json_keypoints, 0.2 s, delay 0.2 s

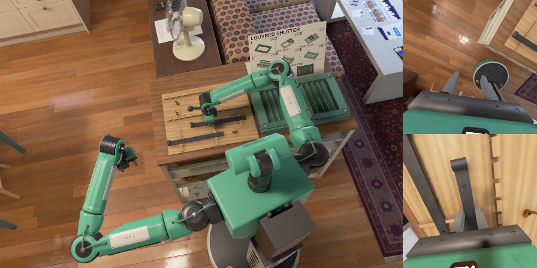R 581 -35 26, 0 -1 -100, 95 -32 0, 26. L 424 421 269, 0 0 -100, -1 -100 0, 52. Base. Camera -218 244 1504, 45 -12 -88, -43 -90 -10
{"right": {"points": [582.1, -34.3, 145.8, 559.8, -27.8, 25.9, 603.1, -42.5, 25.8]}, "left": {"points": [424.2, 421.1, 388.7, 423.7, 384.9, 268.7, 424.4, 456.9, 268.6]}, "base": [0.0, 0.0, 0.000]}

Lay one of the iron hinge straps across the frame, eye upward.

{"right": {"points": [579.9, -39.4, 208.1, 570.4, -37.3, 88.1, 589.4, -44.1, 88.1]}, "left": {"points": [424.2, 420.9, 388.7, 423.7, 384.7, 268.8, 424.4, 456.7, 268.7]}}
